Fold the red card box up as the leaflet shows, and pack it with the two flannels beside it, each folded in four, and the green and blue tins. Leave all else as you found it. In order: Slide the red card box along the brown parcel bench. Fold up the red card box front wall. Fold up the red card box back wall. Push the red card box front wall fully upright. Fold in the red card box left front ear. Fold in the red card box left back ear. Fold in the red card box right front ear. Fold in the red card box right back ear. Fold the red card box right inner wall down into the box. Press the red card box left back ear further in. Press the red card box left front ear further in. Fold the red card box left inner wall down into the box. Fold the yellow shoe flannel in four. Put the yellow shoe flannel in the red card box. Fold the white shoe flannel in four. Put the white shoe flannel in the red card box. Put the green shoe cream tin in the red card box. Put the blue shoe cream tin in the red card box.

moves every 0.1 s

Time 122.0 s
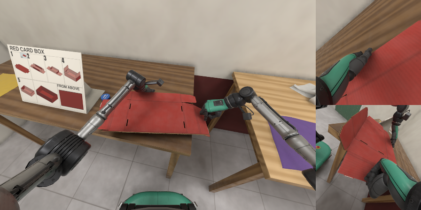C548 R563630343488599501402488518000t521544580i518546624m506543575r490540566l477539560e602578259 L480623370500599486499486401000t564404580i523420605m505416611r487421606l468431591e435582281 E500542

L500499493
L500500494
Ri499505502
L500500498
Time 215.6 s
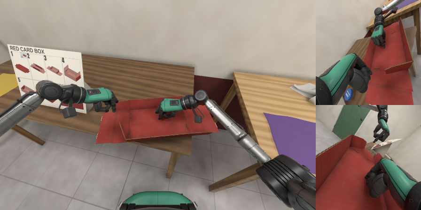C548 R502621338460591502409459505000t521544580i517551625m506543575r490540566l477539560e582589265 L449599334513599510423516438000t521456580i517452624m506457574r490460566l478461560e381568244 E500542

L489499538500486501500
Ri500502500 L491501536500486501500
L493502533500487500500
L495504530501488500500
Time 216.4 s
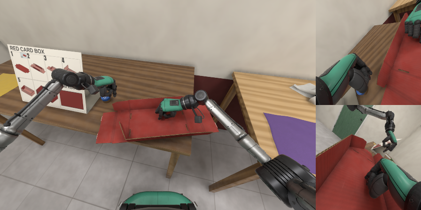C548 R502621338460591502409459505000t521544580i517551625m506543575r490540566l477539560e582589265 L444601358509599513447515417000t521456580i517452624m506457574r490460566l478461560e391574258 E500542

hold
hold
hold
L502510502
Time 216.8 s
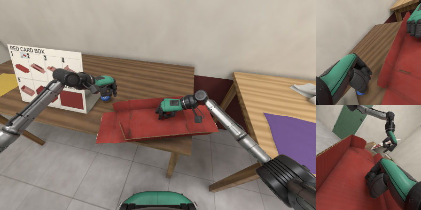C548 R502621338460591502409460505000t521544580i517551625m506543575r490540566l477539560e582589265 L444601359508599513448516416000t521456580i517452624m506457574r490460566l478461560e392574259 E500542

L505518502
L507521501
L506518501
Ri500501500 L504514501
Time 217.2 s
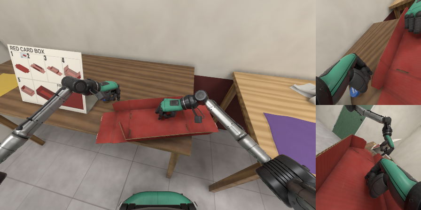C548 R502621338460591502409459505000t521544580i517551625m506543575r490540566l477539560e582589265 L447609359508599513448515416000t521456580i517452624m506457574r490460566l478461560e394577258 E500542

L503510500
L502504493
L502499485
L503497481
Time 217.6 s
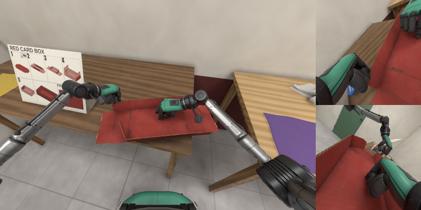C548 R502621338460591502409459505000t521544580i517551625m506543575r490540566l477539560e582589265 L448610355508599513448516416000t521456580i517452625m506457574r490460566l478461560e393577255 E500542

L505497480500500500500
L510497481i500501500
L515497483
L518497487
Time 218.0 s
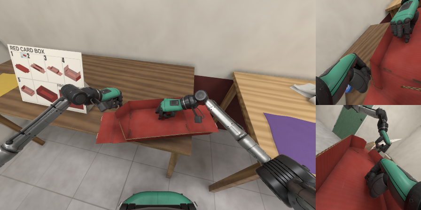C548 R502621338460591502409459505000t521544580i517551625m506543575r490540566l477539560e582589265 L453609346508599514448516416000t521456580i517452625m506457574r490460566l478461560e390577251 E500542

L520498490i500501500
L521498493
Ri500502500 L521499495
L520500497
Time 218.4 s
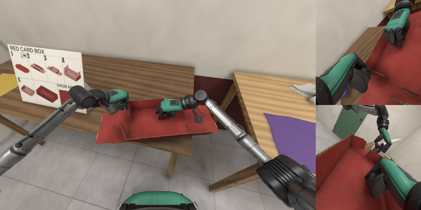C548 R502621338460591502409460505000t521544580i517551625m506543575r490540566l477539560e582589265 L461608343508599514448516416000t521456580i517453624m506457574r490460566l478461560e393580251 E500542

L520501499
L518501501
L516502503
L514503504
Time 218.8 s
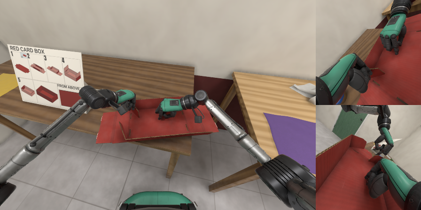C548 R502621338460591502409460505000t521544580i517551625m506543575r490540566l477539560e582589265 L469608343508599513448516416000t521456580i517453624m506457574r490460566l478461560e397583254 E500542

L512502504
L508501503
hold
L500501501i500499500
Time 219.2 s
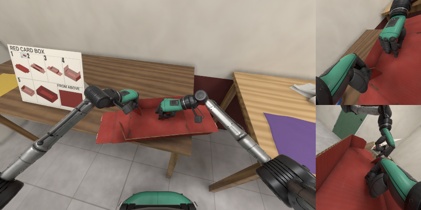C548 R502621338460591502409459505000t521544580i517551625m506543575r490540566l477539560e582589265 L471609344508599513448516416000t521456580i517453624m506457574r490460566l478461560e400584256 E500542

hold
Li500499500
Li500499501
Li499498501
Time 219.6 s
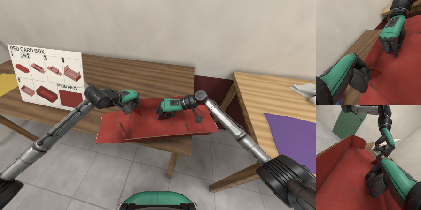C548 R502621338460591502409459505000t521544580i517551625m506543575r490540566l477539560e582589265 L471609344508599513448516416000t521456580i517453624m506457574r490460566l478461560e400584256 E500542

hold
hold
L493499499i500499500
L485497496
